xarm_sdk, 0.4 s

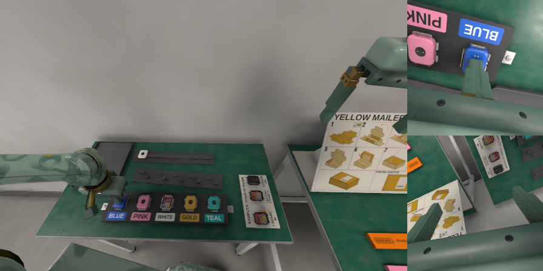R 411 -211 399, 0 0 -100, 0 100 0, 110. L 279 347 44, -1 0 -100, -20 98 0, 0. Base. Camera 147 18 584, 66 15 -74, 22 -98 0
right.set_servo_cartesian([410.6, -211.4, 399.2, -180.0, -0.1, -180.0])
right.set_gripper_position(850)
left.set_servo_cartesian([278.8, 347.0, 43.8, -179.8, -0.3, -168.5])
left.set_gripper_position(0)
base.move(0.0, 0.0, 0.0)

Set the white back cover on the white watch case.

right.set_servo_cartesian([410.1, -211.9, 399.3, -180.0, -0.1, -180.0])
left.set_servo_cartesian([325.7, 352.3, 68.7, -179.9, -0.3, -168.7])
left.set_gripper_position(309)
base.move(-0.1, 0.1, 0.0)
